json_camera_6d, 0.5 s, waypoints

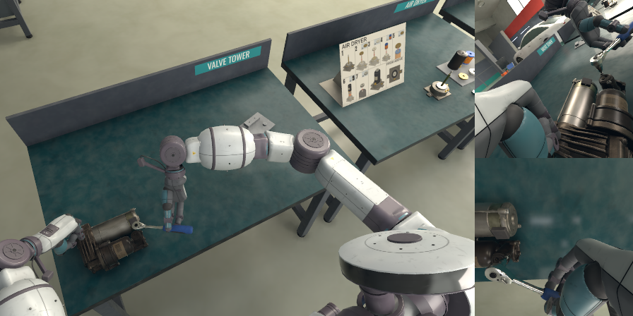R -219 222 1069, -5 96 -28, 12 29 95, 13, tips 21 40 153, 33 71 154, 8 76 154. L -515 258 1062, 1 42 91, -35 85 -39, 0, tips 30 -54 100, 25 -62 154, 8 -54 93. Base. Camera 1134, 5 -58 -81
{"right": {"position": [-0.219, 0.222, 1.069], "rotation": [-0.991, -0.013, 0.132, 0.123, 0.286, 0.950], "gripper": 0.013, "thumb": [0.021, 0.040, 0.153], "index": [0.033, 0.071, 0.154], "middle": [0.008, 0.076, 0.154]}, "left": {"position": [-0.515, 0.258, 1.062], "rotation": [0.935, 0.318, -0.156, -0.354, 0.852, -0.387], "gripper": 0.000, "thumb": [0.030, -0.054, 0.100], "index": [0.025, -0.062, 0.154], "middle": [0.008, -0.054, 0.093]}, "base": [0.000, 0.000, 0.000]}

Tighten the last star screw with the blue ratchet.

{"right": {"position": [-0.223, 0.222, 1.077], "rotation": [-0.992, 0.036, 0.119, 0.124, 0.280, 0.952], "gripper": 0.000, "thumb": [0.036, 0.087, 0.128], "index": [0.031, 0.057, 0.148], "middle": [0.007, 0.046, 0.136]}, "left": {"position": [-0.518, 0.271, 1.080], "rotation": [0.936, 0.314, -0.159, -0.352, 0.843, -0.407], "gripper": 0.000, "thumb": [0.031, -0.055, 0.100], "index": [0.025, -0.067, 0.155], "middle": [0.008, -0.054, 0.093]}, "base": [0.000, 0.000, 0.000]}
